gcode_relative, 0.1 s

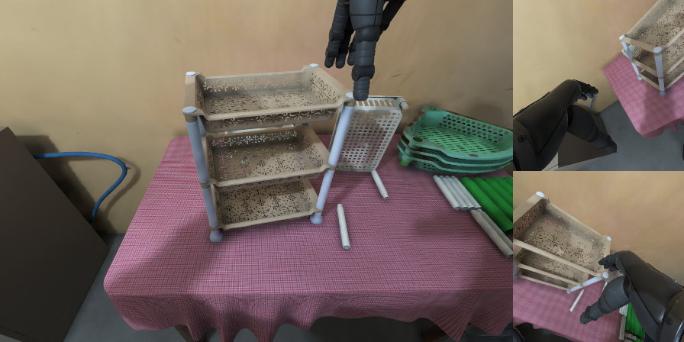R 473 -114 416, 0 0 -100, 100 0 0, 96, tips 15 -12 123, 21 106 124, 4 106 125, -13 107 122, -28 104 102. L 376 307 437, 0 0 -100, -100 0 0, 96, tips 15 12 123, 21 -106 124, 4 -106 125, -13 -107 122, -28 -104 102. Base. Head 0 31. Camera 170 1 513, 75 0 -66, 0 -100 0

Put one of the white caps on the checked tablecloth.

T2 G91 G1 X0.0 Y0.0 Z0.0 A0.0 B0.0 C0.0 S84.5
T2 M100 (index) -2.0 0.0 0.0
T2 M100 (middle) 0.0 25.4 -14.0
T2 M100 (ring) 0.0 31.0 -7.0
T2 M100 (little) 2.0 22.0 6.0
